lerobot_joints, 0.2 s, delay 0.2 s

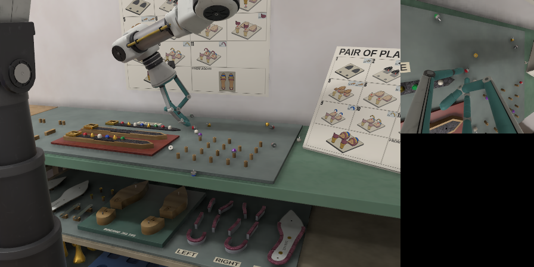R joints 64 16 -101 84 46 -92 -161, 603 -97 41, 23 -42 -88, -54 -80 24, 40, tips 0 -18 199, -38 -22 123, -15 8 199. Torso joints 510. Base. Camera -457 -574 361, 88 37 -30, 38 -93 -3
{"j1.pos": 64.1, "j2.pos": 15.9, "j3.pos": -101.2, "j4.pos": 84.3, "j5.pos": 46.2, "j6.pos": -92.1, "j7.pos": -160.8, "grip.pos": 23, "thumb_x.pos": 0.0, "thumb_y.pos": -17.6, "thumb_z.pos": 199.4, "index_x.pos": -37.9, "index_y.pos": -21.7, "index_z.pos": 122.6, "middle_x.pos": -15.1, "middle_y.pos": 8.5, "middle_z.pos": 199.3, "t1.pos": 510.3, "forward.pos": 0.0, "left.pos": 0.0, "turn_left.pos": 0.0}

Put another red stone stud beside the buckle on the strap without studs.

{"j1.pos": 61.9, "j2.pos": 8.0, "j3.pos": -110.1, "j4.pos": 75.3, "j5.pos": 38.1, "j6.pos": -97.7, "j7.pos": -156.0, "grip.pos": 23, "thumb_x.pos": 0.0, "thumb_y.pos": -17.7, "thumb_z.pos": 199.4, "index_x.pos": -37.9, "index_y.pos": -21.6, "index_z.pos": 123.1, "middle_x.pos": -15.2, "middle_y.pos": 8.5, "middle_z.pos": 199.2, "t1.pos": 510.3, "forward.pos": 0.0, "left.pos": 0.2, "turn_left.pos": 0.0}
